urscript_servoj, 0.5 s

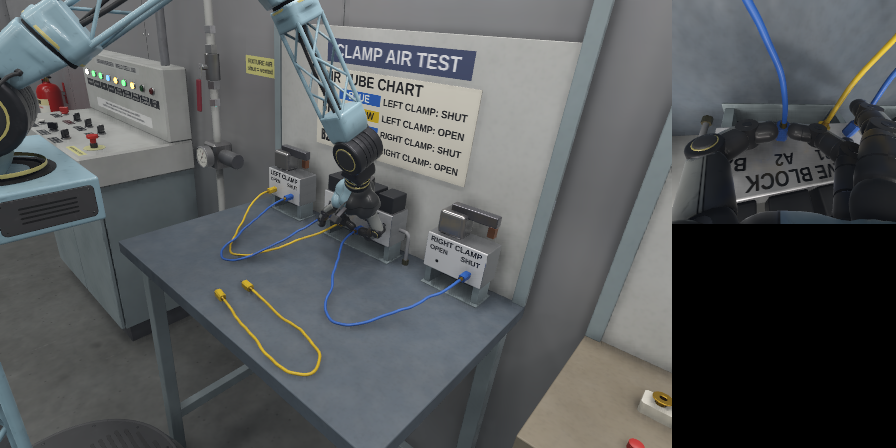R joints 20 49 -9 105 -112 -32 -4, 733 -229 75, 35 25 -90, -16 97 20, 10, tips 0 -19 157, 30 94 176, 0 14 160, -30 95 176. Torso joints 630. Camera -47 -886 577, 66 62 -43, 70 -71 5
servoj([0.3528, 0.8574, -0.1613, 1.8285, -1.9506, -0.5509, -0.0647])
rq_move(239)
set_thumb([0.000, -0.019, 0.157])
set_index([0.030, 0.094, 0.176])
set_middle([0.000, 0.014, 0.160])
set_ring([-0.030, 0.095, 0.176])
set_torso([0.630])

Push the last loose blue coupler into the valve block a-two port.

servoj([0.3392, 0.8715, -0.1758, 1.7902, -1.9900, -0.5832, -0.0451])
rq_move(255)
set_thumb([0.000, -0.003, 0.147])
set_middle([0.000, -0.013, 0.142])
set_ring([-0.030, 0.094, 0.177])
